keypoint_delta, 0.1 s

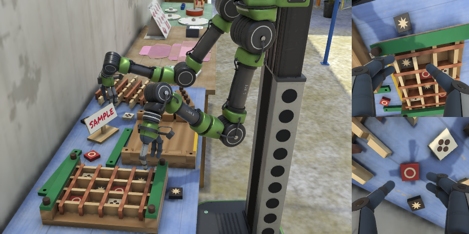R -329 833 1738, 1 100 0, 58 0 -82, 60, tips 0 -39 145, 12 38 146, -12 38 146. L -82 760 1113, 0 100 0, -38 0 -92, 59, tips 0 39 145, 12 -38 146, -12 -38 146. Base. Camera 914, 0 47 88, 100 -1 0

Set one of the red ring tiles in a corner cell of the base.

R502534501495499504499500496t500500500i500500500m500500500 L500500500t500500500i500500500m500500500 B500500500
